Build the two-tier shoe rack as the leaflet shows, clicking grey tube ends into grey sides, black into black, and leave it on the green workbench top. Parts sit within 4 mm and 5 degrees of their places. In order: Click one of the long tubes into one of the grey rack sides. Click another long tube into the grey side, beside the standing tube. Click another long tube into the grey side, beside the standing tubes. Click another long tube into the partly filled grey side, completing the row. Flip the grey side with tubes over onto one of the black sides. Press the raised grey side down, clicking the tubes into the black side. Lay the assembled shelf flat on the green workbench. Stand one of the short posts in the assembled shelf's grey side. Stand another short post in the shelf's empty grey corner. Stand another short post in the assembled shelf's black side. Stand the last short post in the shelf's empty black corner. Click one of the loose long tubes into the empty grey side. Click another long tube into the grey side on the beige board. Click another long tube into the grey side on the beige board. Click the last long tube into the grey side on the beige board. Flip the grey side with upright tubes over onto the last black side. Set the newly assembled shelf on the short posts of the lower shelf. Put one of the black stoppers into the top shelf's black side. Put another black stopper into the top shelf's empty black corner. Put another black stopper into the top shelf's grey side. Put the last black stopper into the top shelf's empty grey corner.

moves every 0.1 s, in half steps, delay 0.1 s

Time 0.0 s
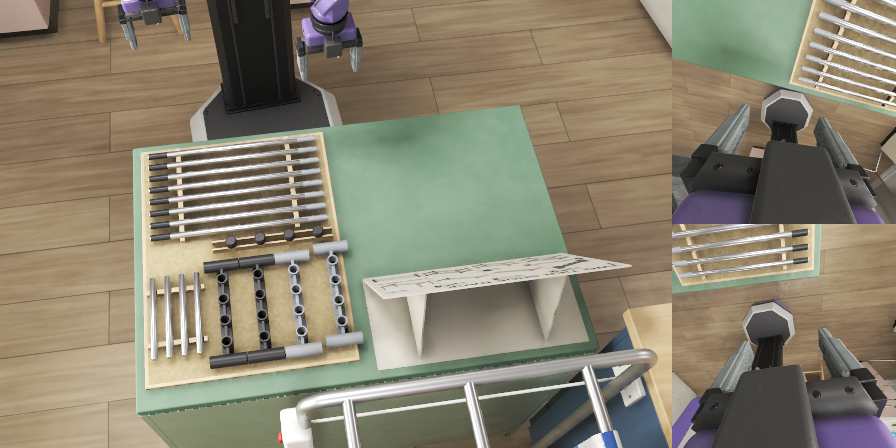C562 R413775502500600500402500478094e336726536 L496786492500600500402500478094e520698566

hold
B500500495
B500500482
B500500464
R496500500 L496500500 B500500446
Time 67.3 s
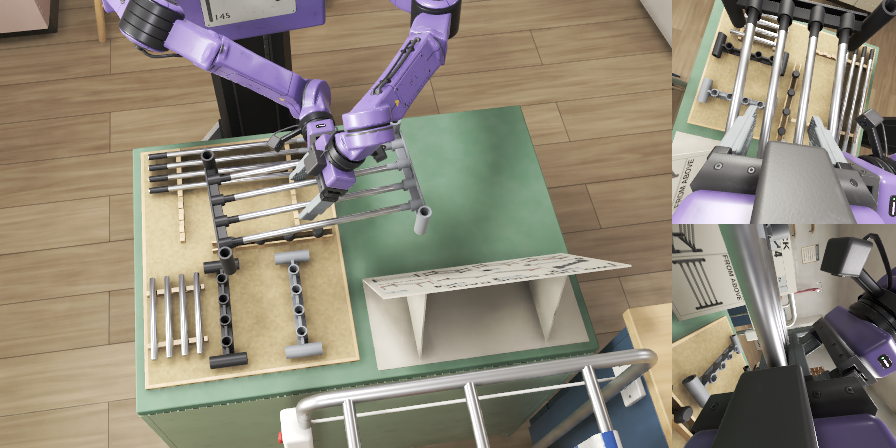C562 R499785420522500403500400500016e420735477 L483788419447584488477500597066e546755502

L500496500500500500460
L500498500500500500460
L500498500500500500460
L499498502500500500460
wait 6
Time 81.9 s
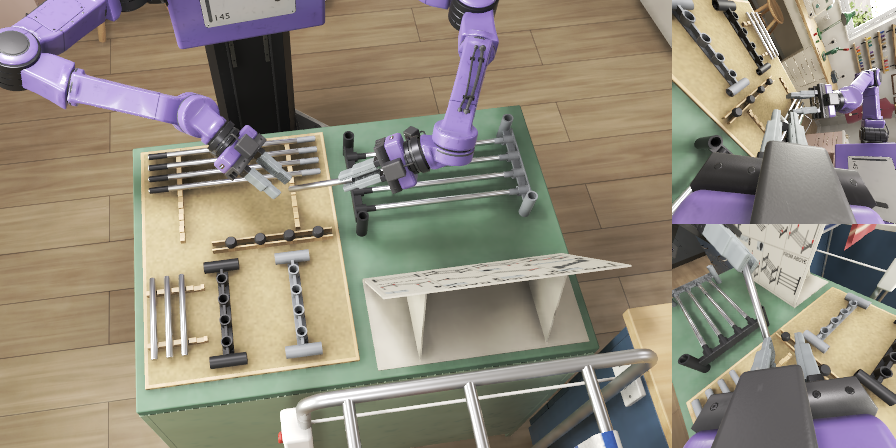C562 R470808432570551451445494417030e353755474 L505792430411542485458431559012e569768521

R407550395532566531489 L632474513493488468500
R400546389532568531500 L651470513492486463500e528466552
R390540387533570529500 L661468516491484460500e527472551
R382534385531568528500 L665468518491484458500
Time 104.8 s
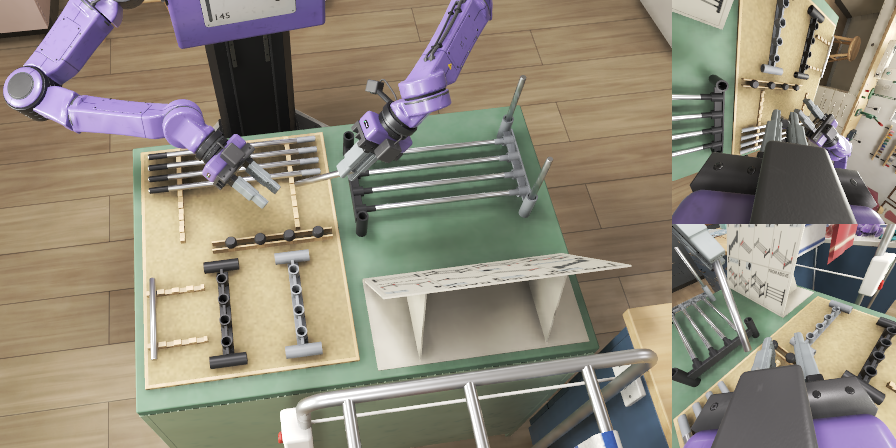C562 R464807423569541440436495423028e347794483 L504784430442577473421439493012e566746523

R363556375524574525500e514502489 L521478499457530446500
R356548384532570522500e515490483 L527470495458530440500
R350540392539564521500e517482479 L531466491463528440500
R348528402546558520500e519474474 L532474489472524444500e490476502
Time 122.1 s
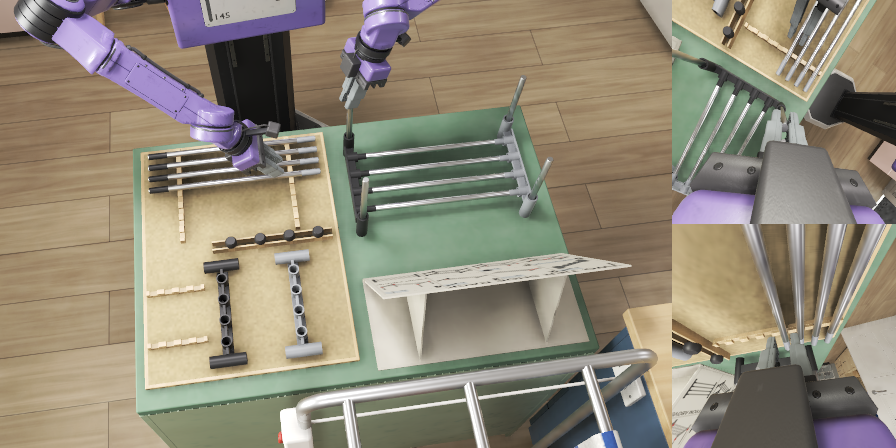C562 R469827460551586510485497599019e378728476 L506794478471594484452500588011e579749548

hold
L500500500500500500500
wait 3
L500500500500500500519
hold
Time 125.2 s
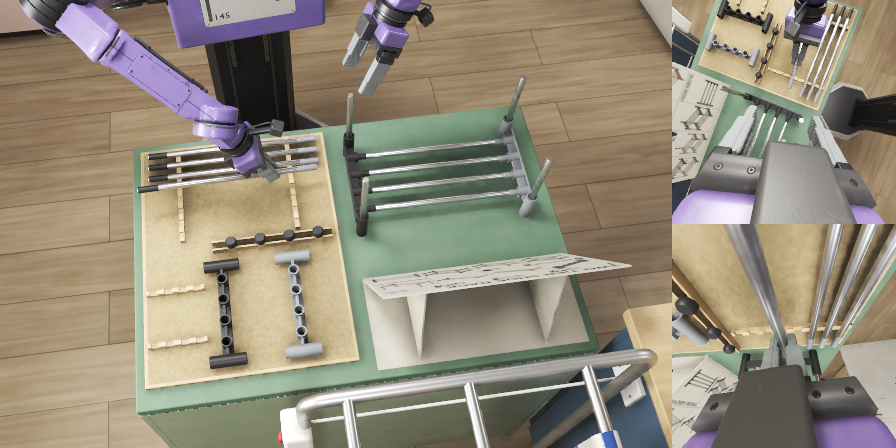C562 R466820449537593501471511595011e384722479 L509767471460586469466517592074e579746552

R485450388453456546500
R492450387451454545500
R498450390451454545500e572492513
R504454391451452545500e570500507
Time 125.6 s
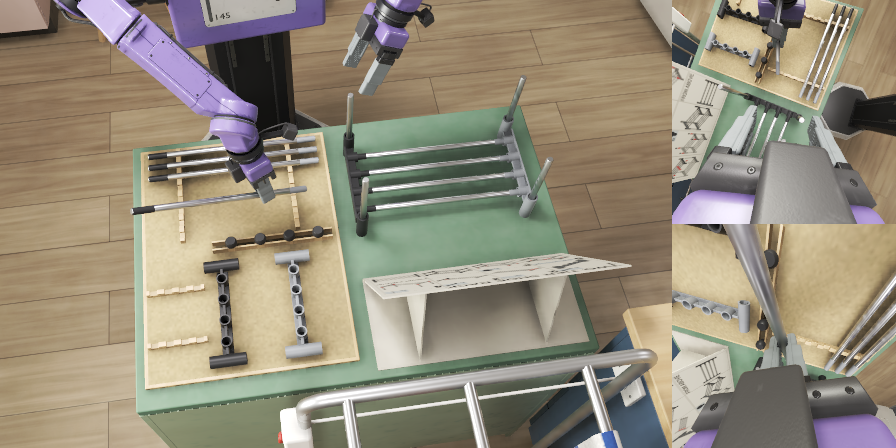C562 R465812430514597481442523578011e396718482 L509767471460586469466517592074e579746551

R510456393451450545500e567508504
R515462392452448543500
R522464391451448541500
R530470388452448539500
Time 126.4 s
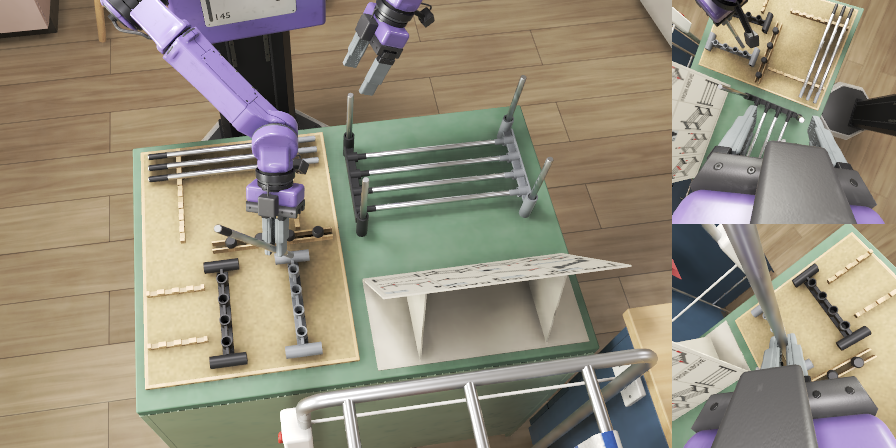C562 R474800392500574433402513515011e415728480 L509767471460586469466517592074e579746552

R554502371449444522500e539578470
R550504389457452515500
R539506415466464510500
R525504448478476505500
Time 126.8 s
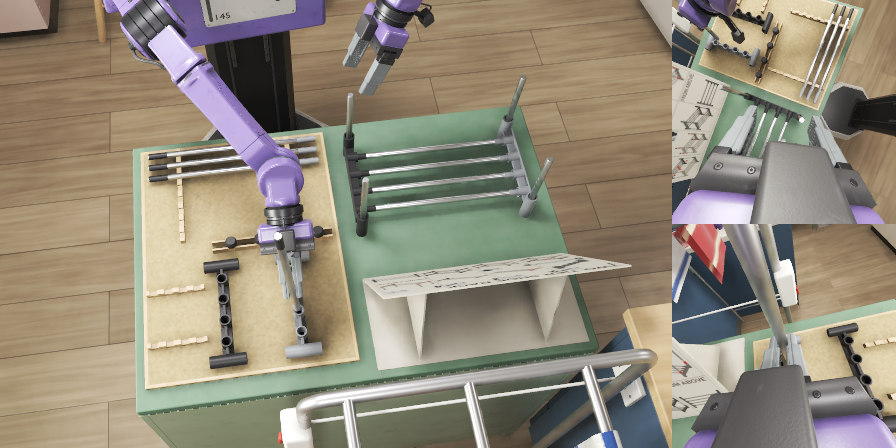C562 R482801372514555418401502485011e421741475 L509767471460586469466517592074e579746552

R512502475
hold
hold
hold
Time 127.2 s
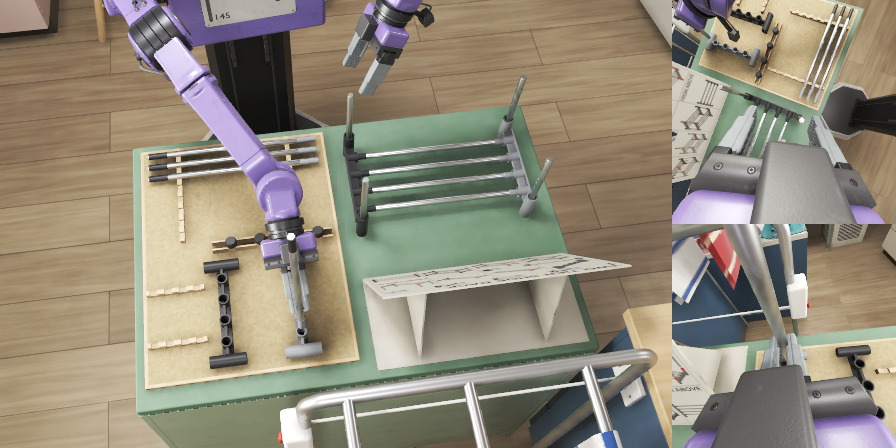C562 R484801369518551416402501479011e422744474 L509767471460586469466517592074e579746552

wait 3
R500502500
R499518502502500501500
R497536501501500503500
R497548501
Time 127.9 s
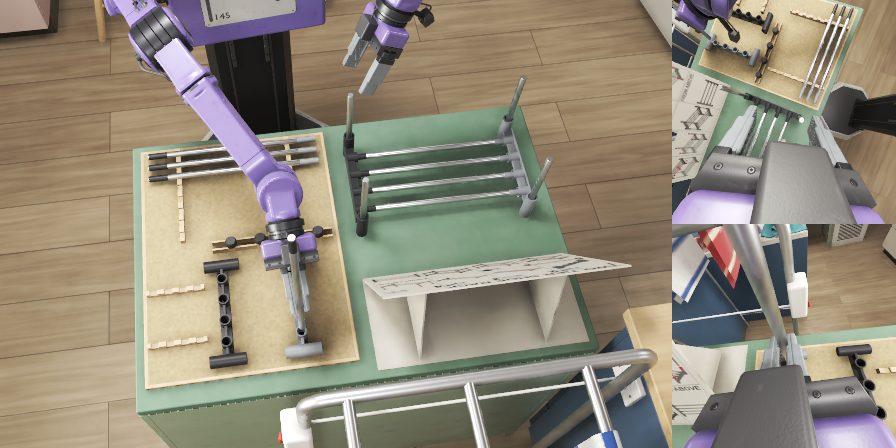C562 R484804369518552416402500479011e422745474 L509767471460586469466517592074e579746552

R498548499
R500546500
R500544500
R499540502
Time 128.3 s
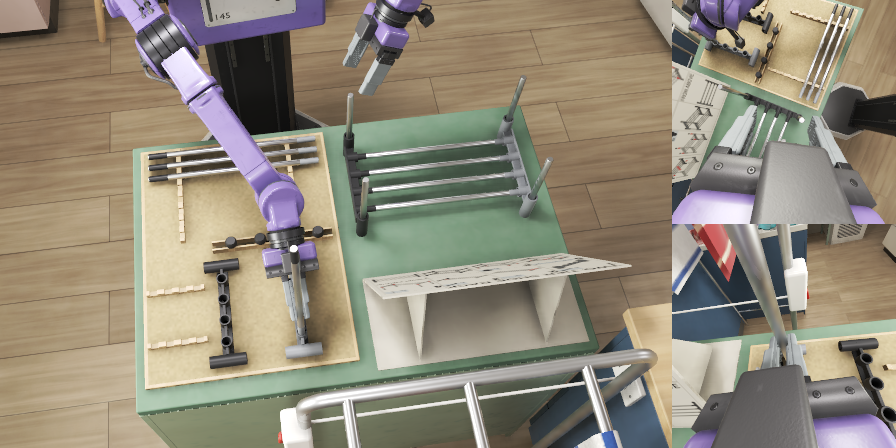C562 R484812369518552416402500479011e425749474 L509767471460586469466517592074e579746552

R499534502
R499528502
R500534500
hold
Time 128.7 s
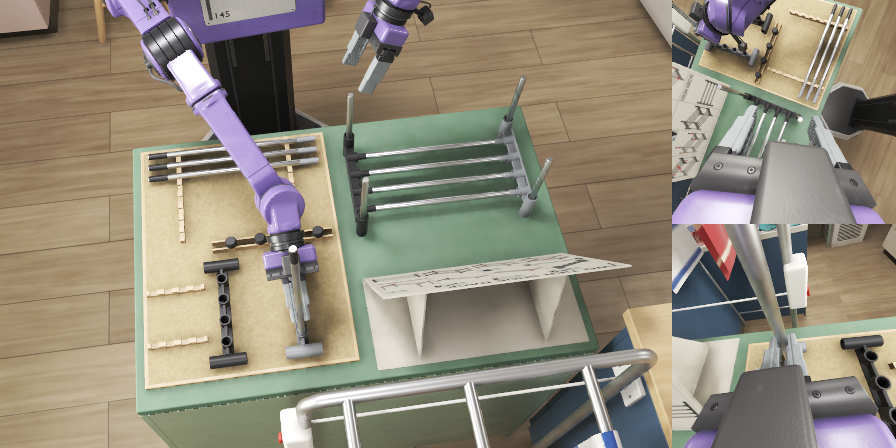C562 R484814369518550415402500479011e426751474 L509766472460586469466518592074e579746552

hold
R500518500e490504493
R500506500e487496494
R500504500
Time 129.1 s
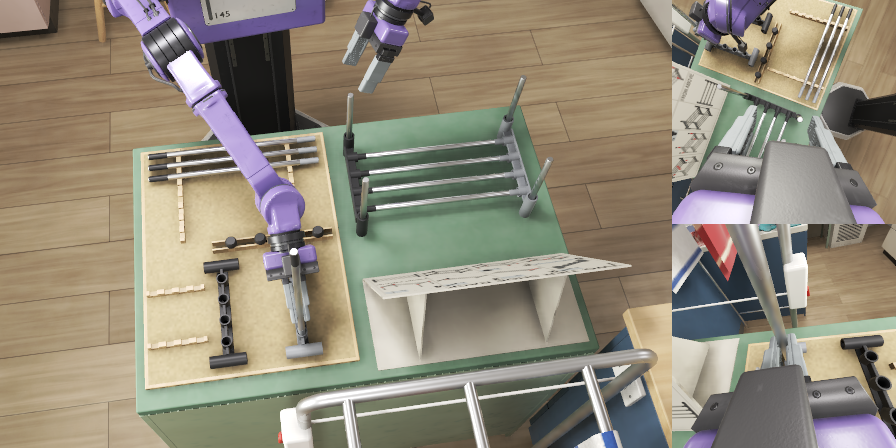C562 R484814369518550415402499479011e425751473 L509767471460586469466518592074e579746552

hold
hold
R499504502
hold
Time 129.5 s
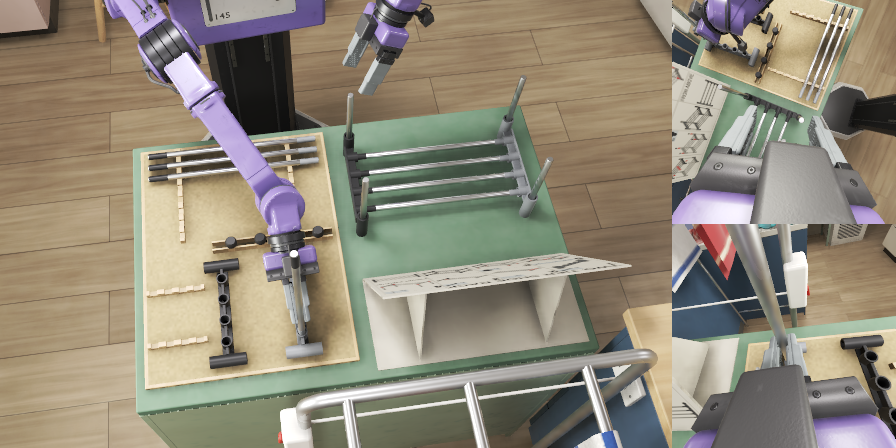C562 R484814369518551416402499479011e425751473 L509767471460586469466517592074e579746552

R499504502504500500512
hold
hold
hold
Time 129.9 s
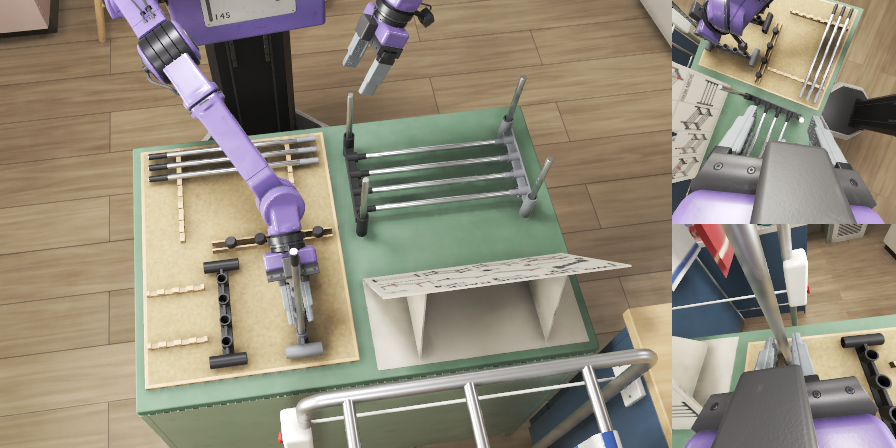C562 R484814369517552416402500479023e424751473 L509767471460586469466517592074e579746552

R499498502
R497496514
R492494530e494462508
R487490558503500499500e482434514
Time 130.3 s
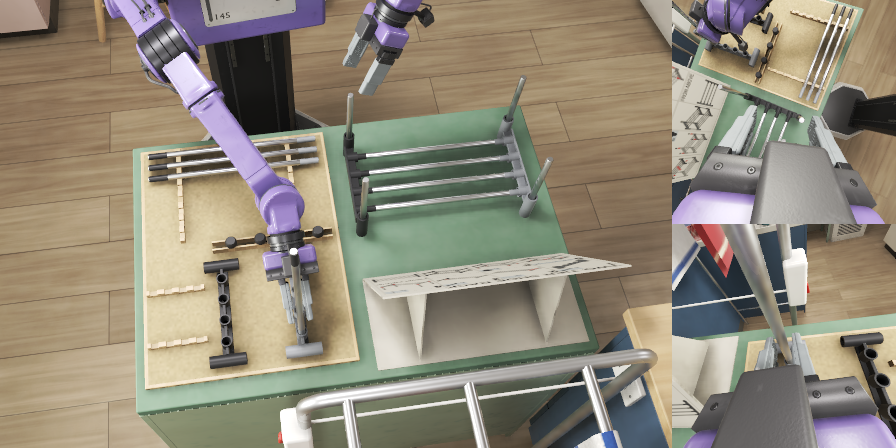C562 R483814371518552417402500479023e424748474 L509767471460586469466517592074e579746552

R481486580506502496500e474418521
R479486594520504487500
R475488597535508479500
R476494595550514471500
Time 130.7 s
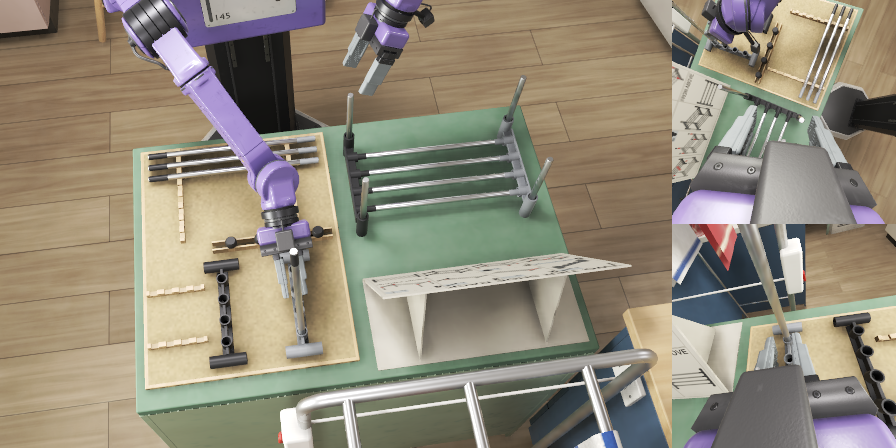C562 R480812385519558421402507481023e418734477 L509767471460586469466517592074e579746552

R475500592561516465500
R478506591568520464500
R480508592570520465500
R482514596573524469500
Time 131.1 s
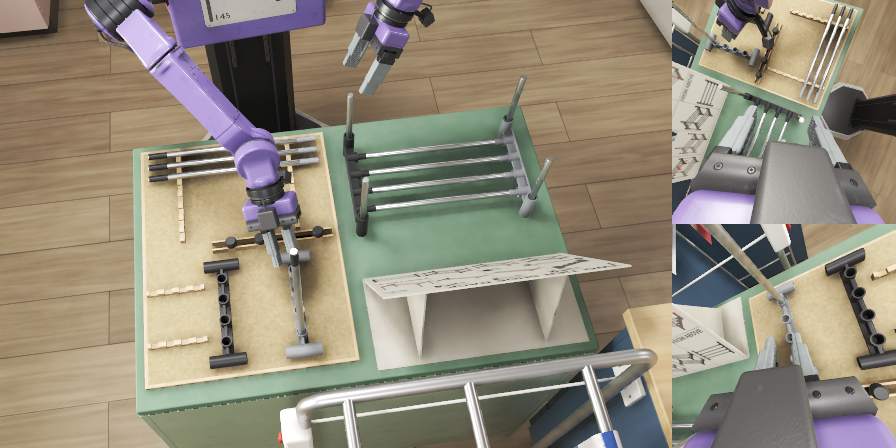C562 R476812401526579444405531500023e403728476 L509767471460586469466517592074e579746552

R485518599572526471496
R486522602572530475500e426528478
R486522607571534477500
R485522608570540480500
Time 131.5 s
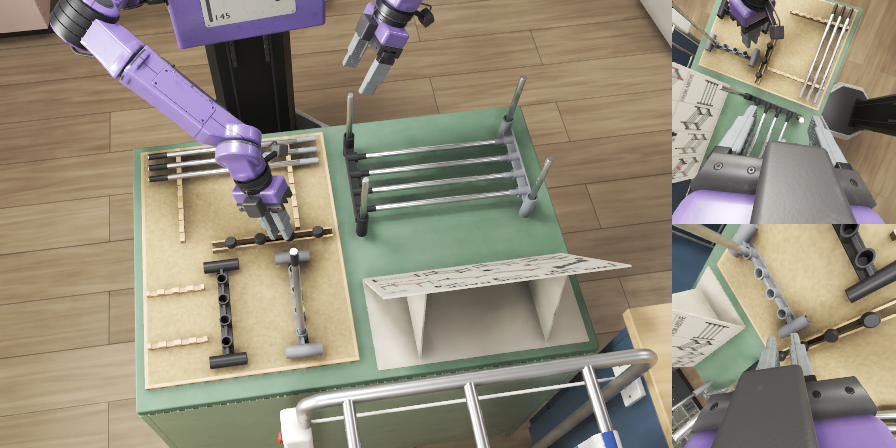C562 R473815418532591475413539530019e390731472 L509767471460586469466517592074e579746552

R484522610568544484500
R484520610562550486500e461502503
R485518613560554487500e459496507
R485516613554558489500e461488512
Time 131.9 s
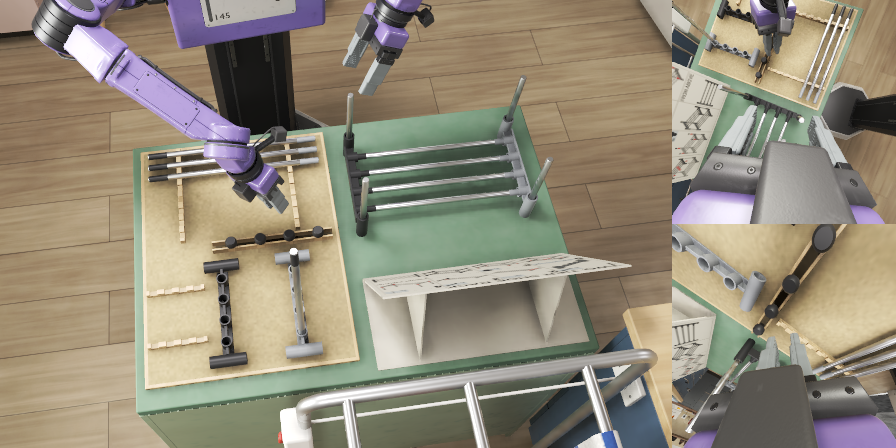C562 R470819437537593500430528566019e383731473 L509767471460586469466517592074e579746552

R487512614552562490500
R490510613545566489500
R495510611542566487500
R498516597535560488500
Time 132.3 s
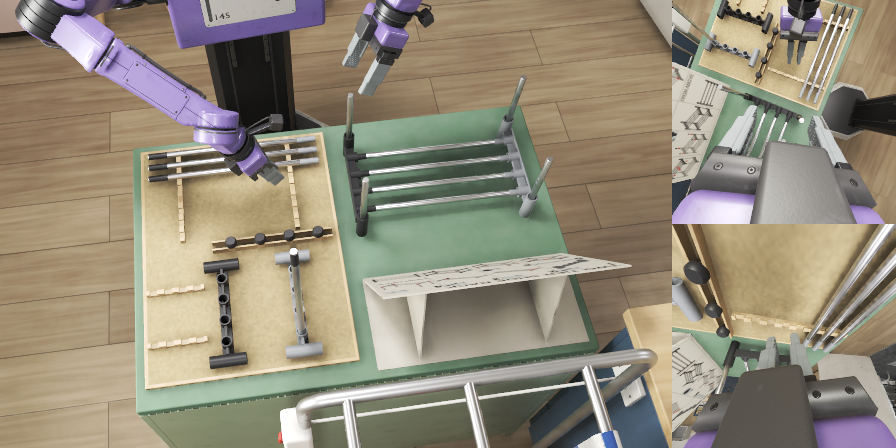C562 R468821456546589509462510592019e378725477 L509767471460586469466517592074e579746552

R499524580527548491500
R500530551519532494500
R499530529511518496500
R500520509
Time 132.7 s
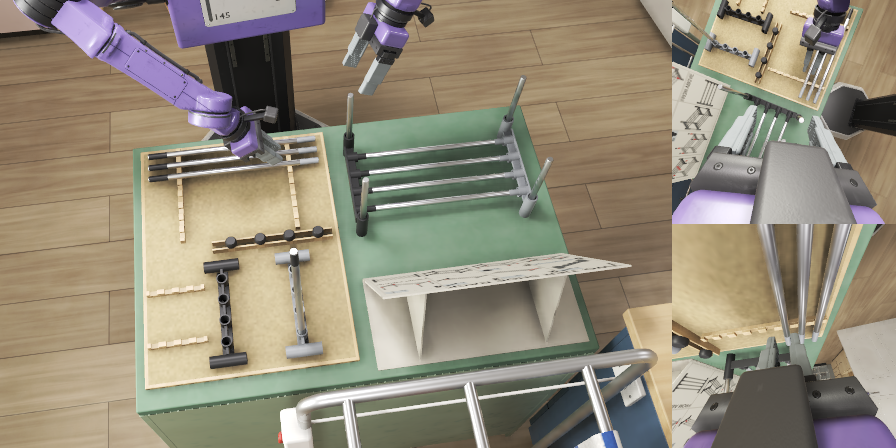C562 R468825467552585509485498599019e379723479 L509767471460586469466517592074e579746552

hold
R499502502
hold
hold
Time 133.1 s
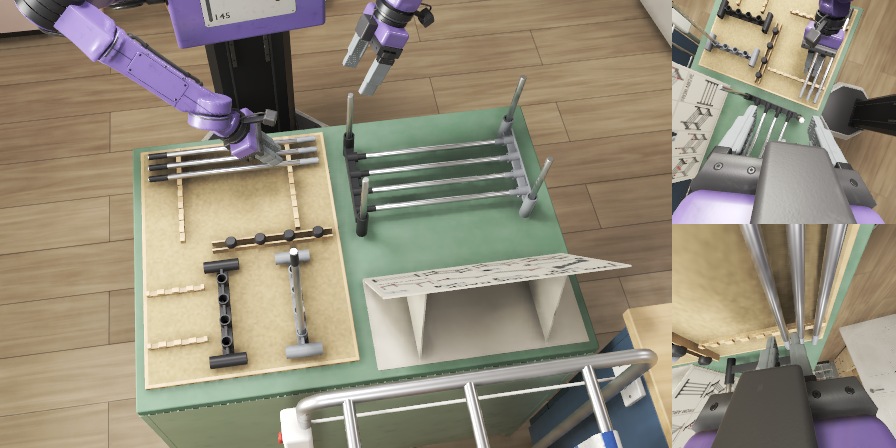C562 R468827468552585509486498599019e380723479 L509767471460586469466517592074e579746552

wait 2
R500508500
R500520500499500502500
R498536499
R498546499
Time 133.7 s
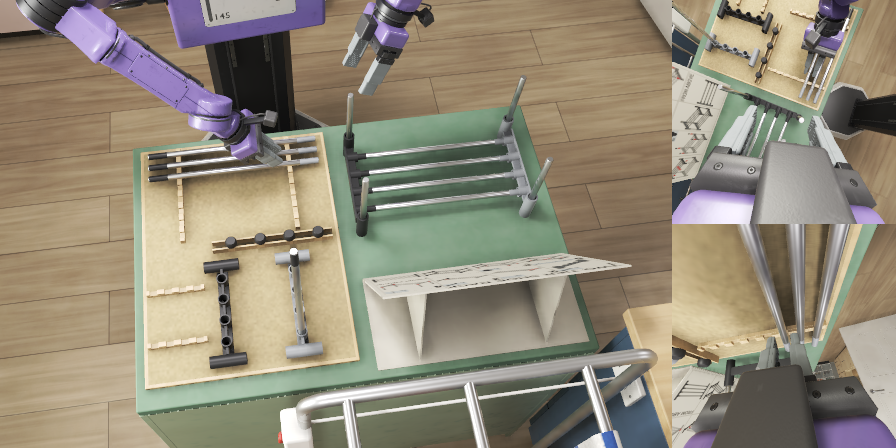C562 R468829468551585509486498599019e381724478 L509767471460586469466517592074e579746552

R498544499499498502500
R498534499
R498518499499500502500
R497508501499500502481
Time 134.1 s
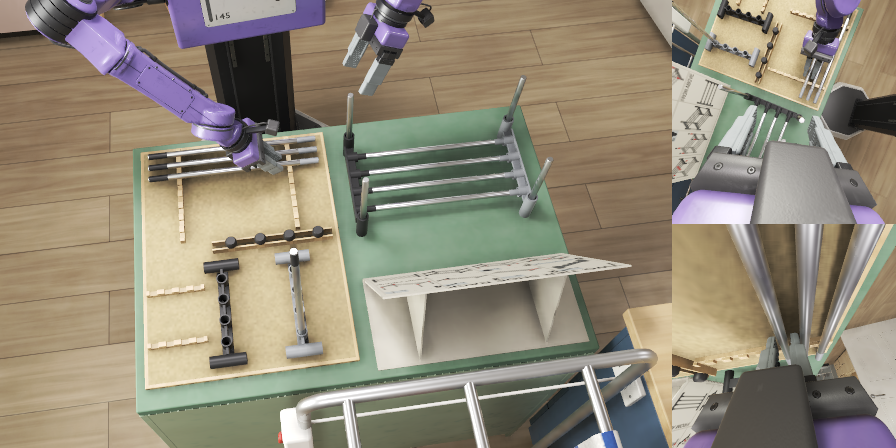C562 R468836467551586509485498599019e384727475 L509767471460586469466517592074e579746552

hold
R499500502500500500500
hold
hold
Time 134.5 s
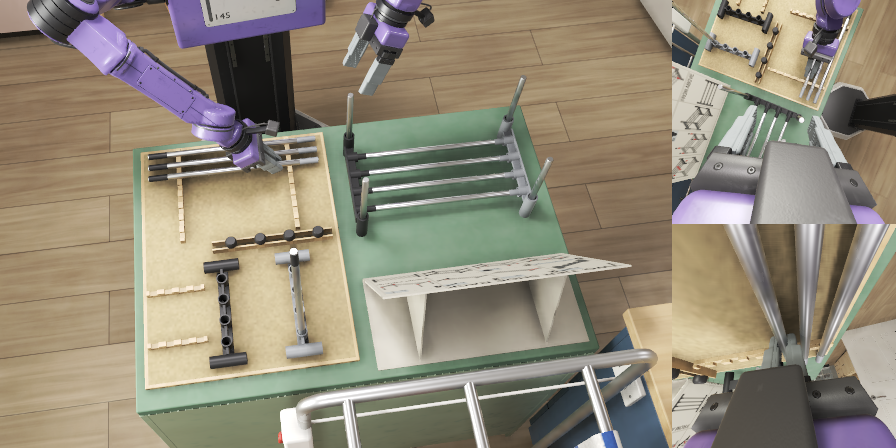C562 R467836467551586509485498599011e384727475 L509767471460586469466517592074e579746552

R500490500e490500502
R500478500
R501454498499498502500
R502436496496494503500
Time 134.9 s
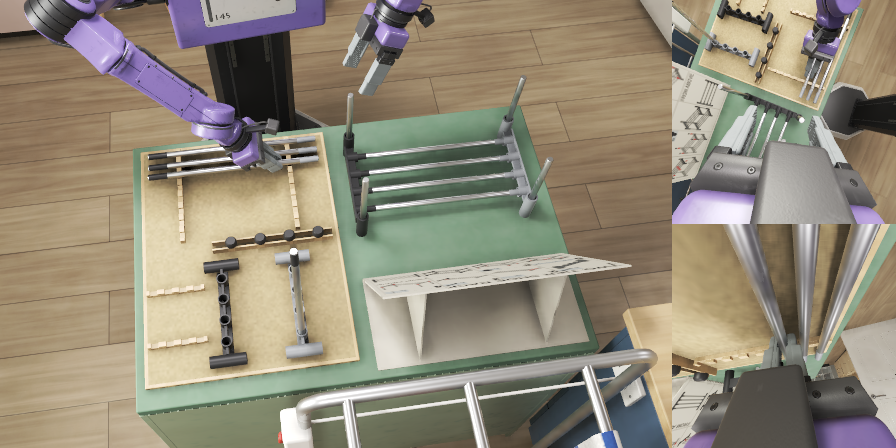C562 R467833467550586509485498599011e382726476 L509767471460586469466517592074e579746552

R505416489488482507500
R508406479478470514500
R514404462467458522500
R516406448458450526500e527458535
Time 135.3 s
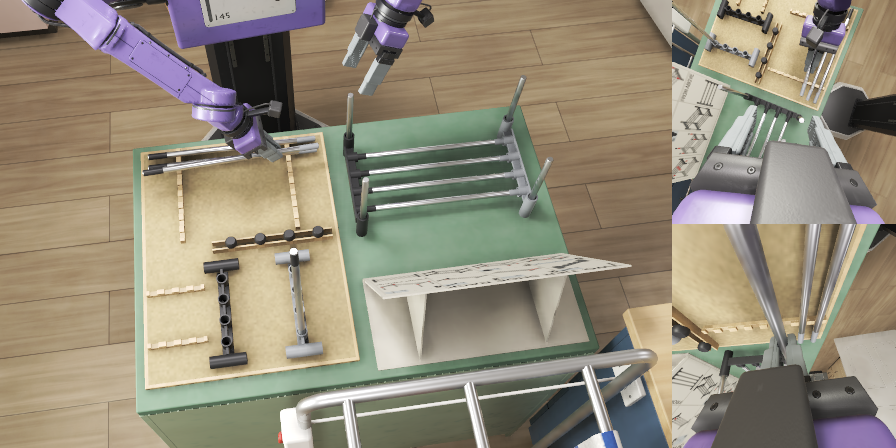C562 R468818464544590506471508595011e382717483 L509767471460586469466517592074e579746552

R519416429453448528500
R518426413448448528500
R519440398446450529500
R519448387444450528500
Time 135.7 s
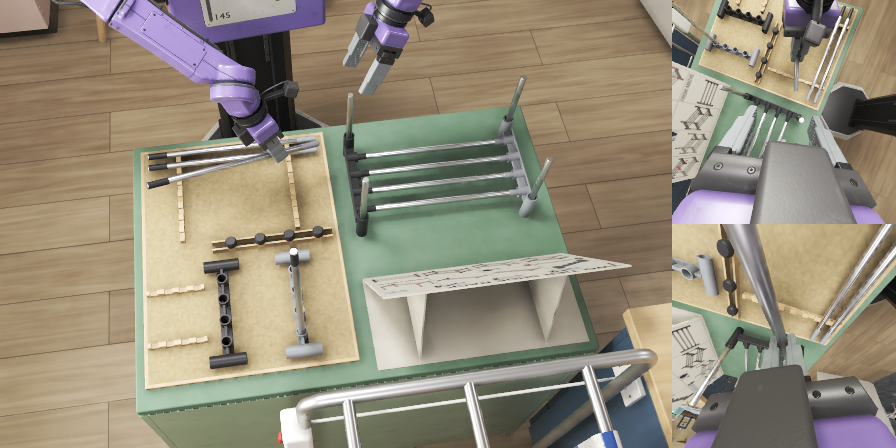C562 R472804451528595490440526576011e389713487 L509767471460586469466517592074e579746552

R519460378441454529500e560500505
R518468371440456531500e559508498
R516478366440456533500
R518484362440456533500
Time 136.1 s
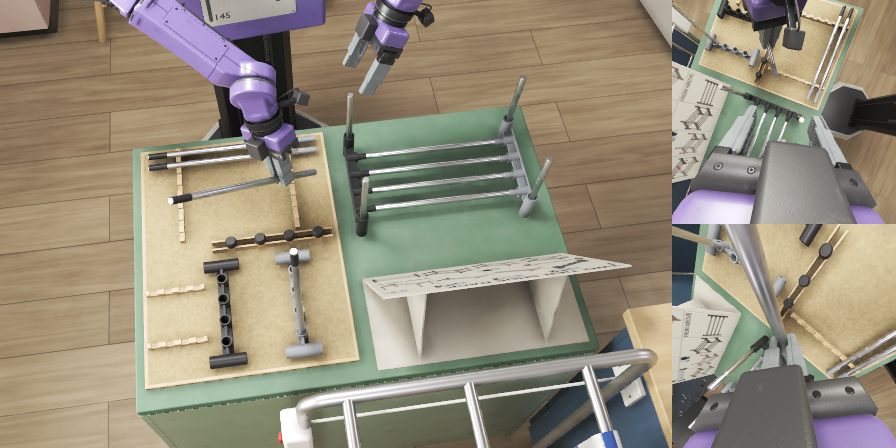C562 R475798429517592464418533546011e399714487 L509767471460586469466517592074e579746552

R518494362440458533500
R519500360440458533500e571532488
R518508362439458535500e570542483
R518512362440458536500e570552480
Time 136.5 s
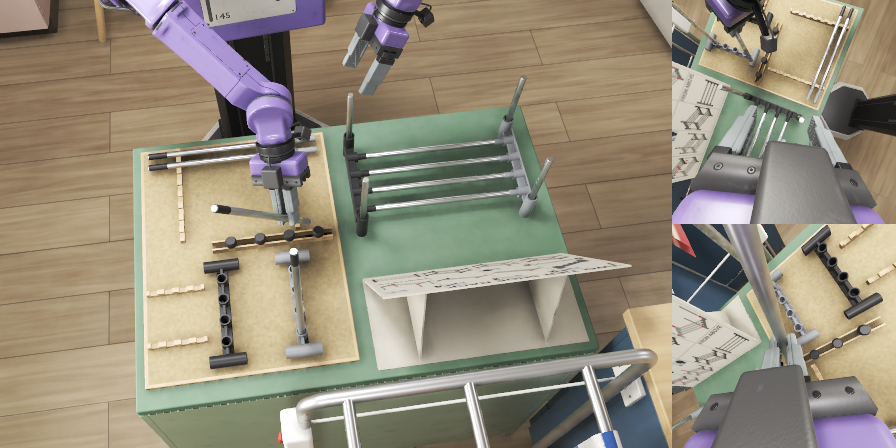C562 R479797405512577438404525512011e411719485 L509767471460586469466517592074e579746552

R516520370441460534500e570558483
R516520381447464532500e558564477
R513518409456470526500e535560473
R509514435469478518500e520548477
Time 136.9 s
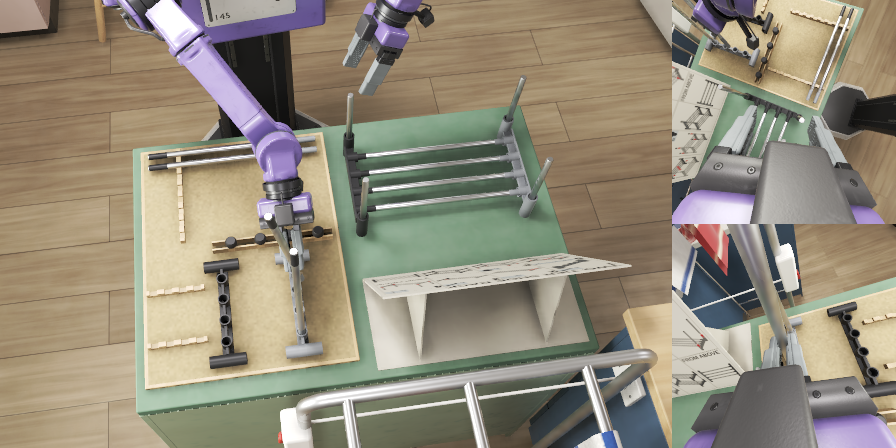C562 R482800384515557419401505486011e421730481 L509767471460586469466517592074e579746552

R504510464482486509500
hold
R499502497497498501500
hold
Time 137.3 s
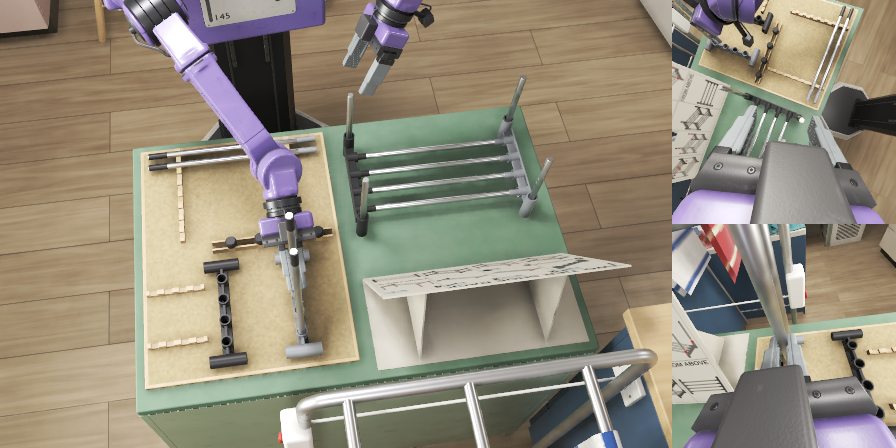C562 R482801380518551416402500480011e422733479 L509767471460586469466517592074e579746552

hold
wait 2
R498518499
R498534499498500499500e499520488
R498548499e494530479
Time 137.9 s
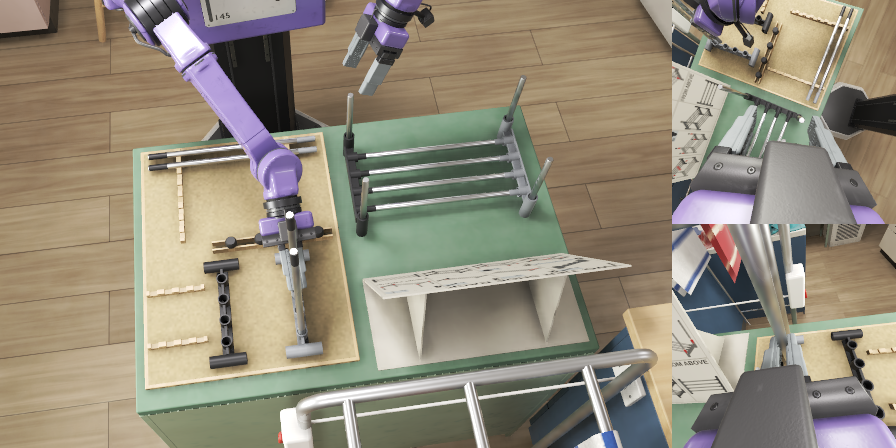C562 R482802380517551416402500480011e422734479 L509767471460586469466517592074e579746552

R498548499e493530479
R498546499
R499544502
R501540503
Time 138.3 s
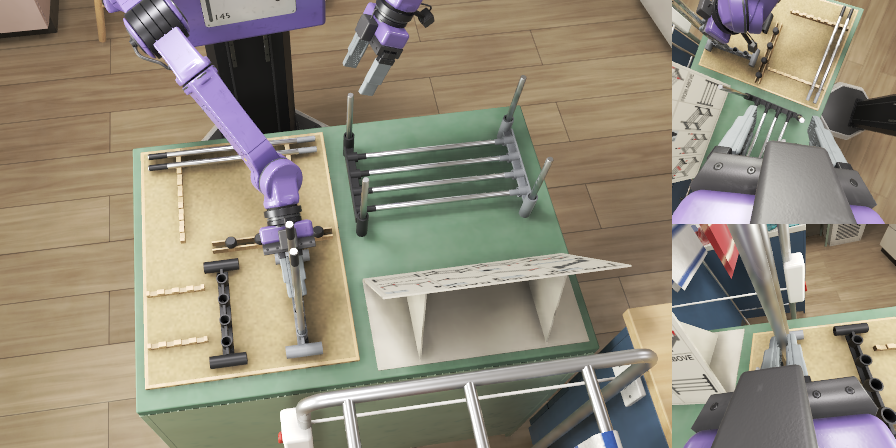C562 R482811379518550415402500480011e422739476 L509767471460586469466517592074e579746552

R501534503
R500528500
R500532500
hold
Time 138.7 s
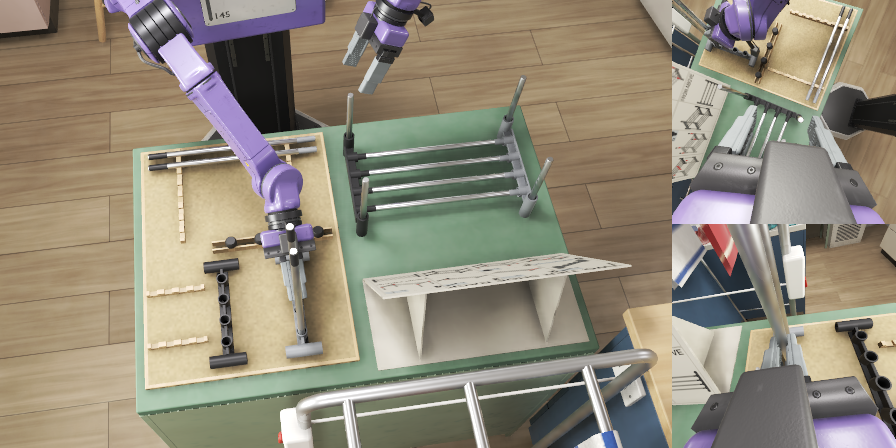C562 R482814380518548414402500480011e423741475 L509766472460586469466518592074e579746552

hold
R501518498
R501506498
R501502498
hold
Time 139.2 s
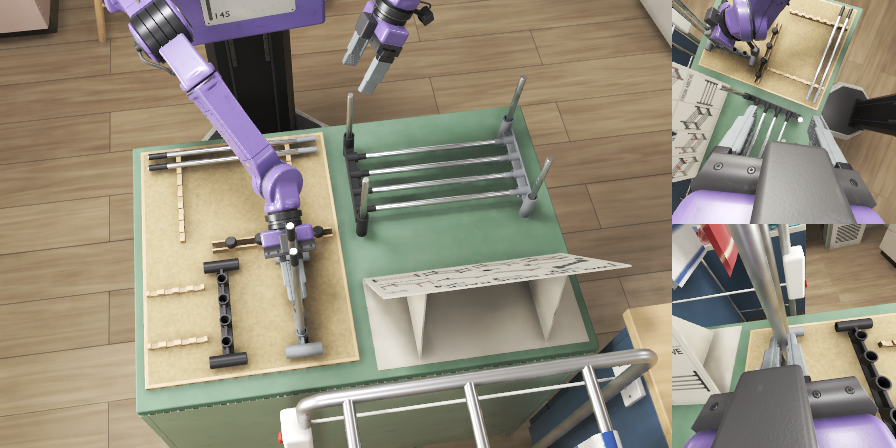C562 R482814380517549414402499480011e423741476 L509767471460586469466517592074e579746552

hold
hold
R499504502503500499513
hold
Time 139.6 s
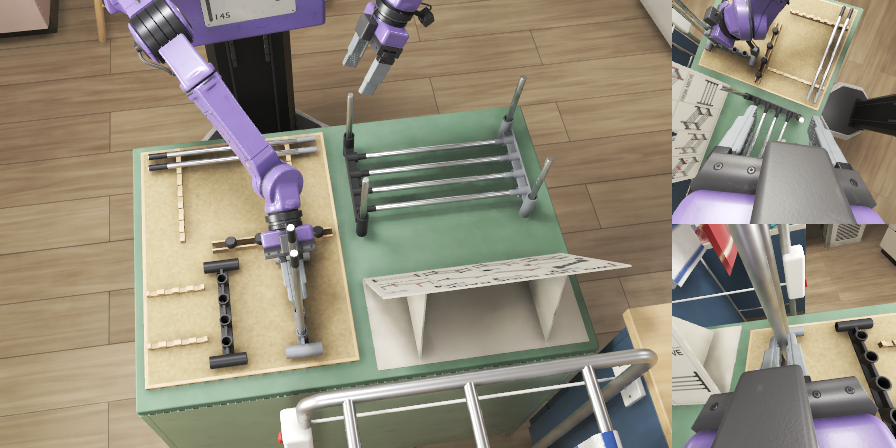C562 R482814380517549415402500480012e423741476 L509767471460586469466517592074e579746552

hold
R498498499
R499498502
R496496513
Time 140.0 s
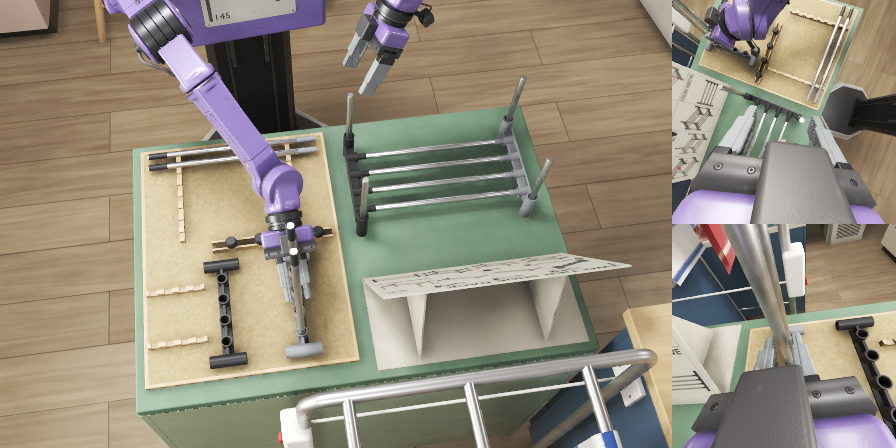C562 R482814380518550415402500480024e422741476 L509767471460586469466517592074e579746552

R494494530
R486490556503500499500
R481488575509502495500
R472488580520506490500
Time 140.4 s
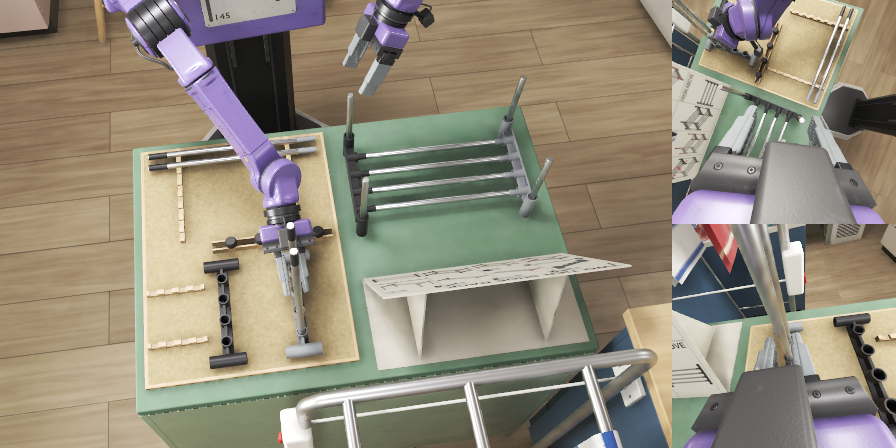C562 R481813386518551416402501480024e421734478 L509767471460586469466517592074e579746552

R467490573535512484500e452442517
R462494559550518475500e430456502
R462498551561522470500e408476484
R463502549568524466500e392498470
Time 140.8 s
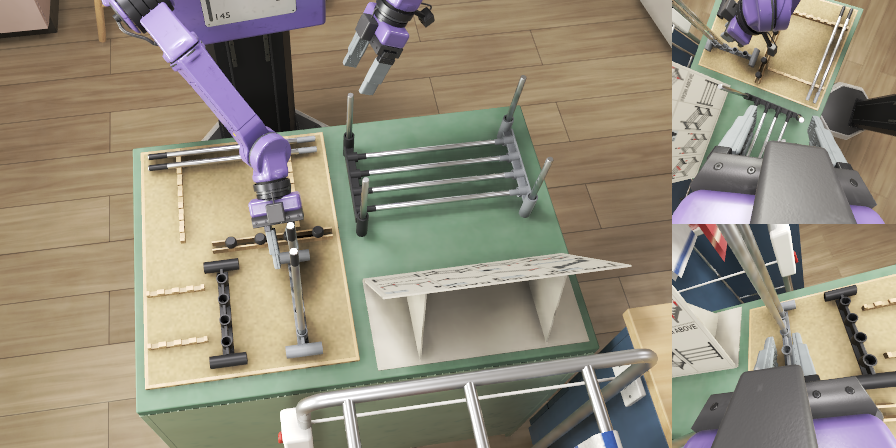C562 R475811398518565426402514489024e410725480 L509767471460586469466517592074e579746552

R466508552571524468500
R468514558572526471500
R470518566571530472495
R473522574572534475500
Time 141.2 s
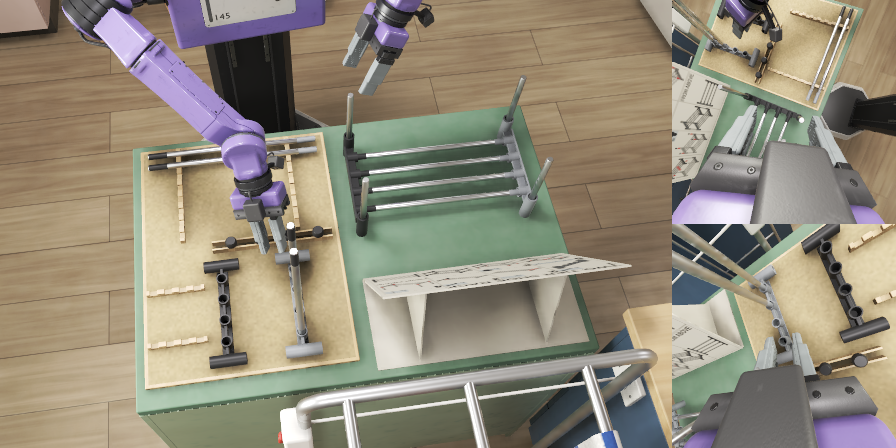C562 R469813407523586454406532513024e393728474 L509767471460586469466517592074e579746552

R475522583571536477500e438532481
R479522594568540480500e446526487
R482522605566544483500e452516494
R487522618562550483500e458502504
